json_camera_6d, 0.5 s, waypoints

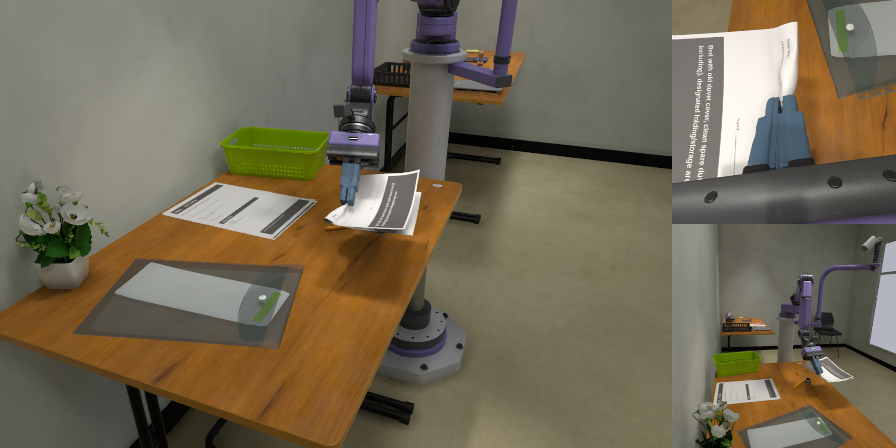R 21 -49 938, -14 94 -30, -98 -8 18, 2. Camera 526, 0 -89 -46
{"arm": {"position": [0.021, -0.049, 0.938], "rotation": [-0.144, -0.323, -0.936, -0.980, -0.084, 0.179], "gripper": 0.002}}

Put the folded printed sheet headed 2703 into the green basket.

{"arm": {"position": [0.021, -0.056, 0.934], "rotation": [-0.143, -0.324, -0.935, -0.980, -0.084, 0.179], "gripper": 0.000}}
